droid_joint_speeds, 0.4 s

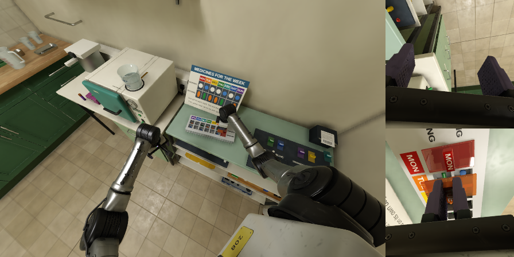R joints 4 26 14 90 24 -100 -45, 410 -490 963, 0 0 -100, -53 85 0, 12. L joints 51 -1 -64 74 45 -100 62, 513 -75 1077, 0 0 -100, 0 100 0, 94. Torso joints 582. Base. Camera 210 -45 1715, 37 -34 -87, -67 -74 0

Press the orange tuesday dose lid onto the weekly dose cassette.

[0.06, -0.07, -0.07, -0.18, -0.08, 0.15, 0.00, 1.00, 0.00, 0.00, 0.00, 0.00, 0.00, 0.00, 0.00, 0.00, 0.001, 0.000, 0.000, 0.000]
